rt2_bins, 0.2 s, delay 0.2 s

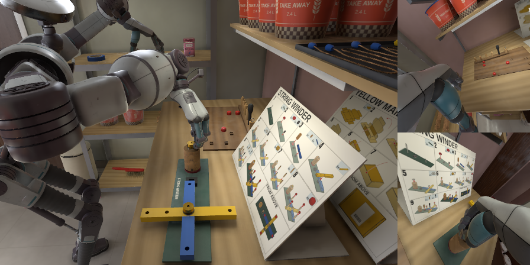R 532 -510 1017, 2 -1 -100, 3 -100 1, 0, tips 24 52 150, 33 65 152, 9 74 153. L 509 14 1203, 0 0 -100, -100 0 0, 119, tips 21 14 152, 30 -130 154, 6 -130 154. Camera 270 -1134 1406, 35 81 -47, 91 -41 -2

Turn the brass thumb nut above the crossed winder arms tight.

0 128 128 128 128 128 128 255 128 128 128 128 128 128 128 128 128 128 128 128 128 128 128 0 128 128 128 128 128 128 128 128 128
